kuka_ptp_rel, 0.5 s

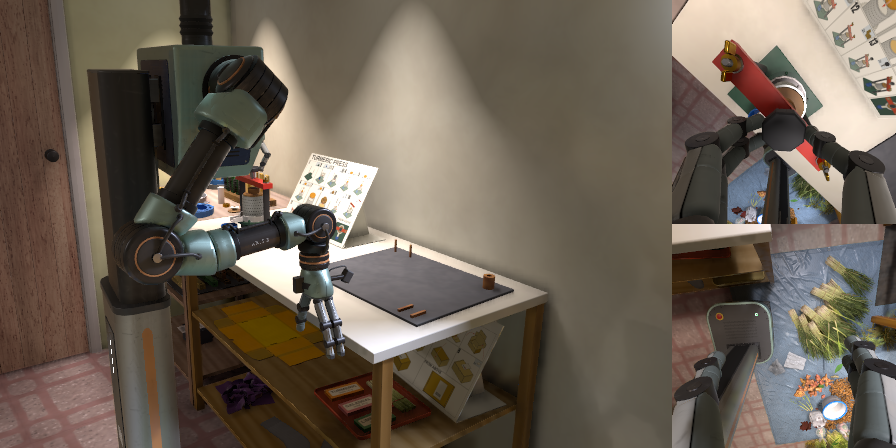R joints -45 6 140 1 -96 93, 185 -260 897, 0 -6 -100, 1 -100 6, 126, tips 0 -75 146, 12 74 147, -12 74 147. L joints 20 67 69 62 -100 121, 425 666 1081, 0 0 -100, 78 -63 0, 41, tips 0 30 145, 12 -29 146, -12 -27 146. Torso joints 829. Base. Camera -310 -1192 1426, 48 83 -27, 87 -50 1

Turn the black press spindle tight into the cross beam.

R: PTP_REL {A1 0.02, A2 0.25, A3 -0.04, A4 0.20, A5 0.01, A6 0.19}
L: PTP_REL {A1 0.38, A2 -0.32, A3 -0.12, A4 -0.49, A5 -0.34, A6 -59.50}
L: GRIP(26.0)
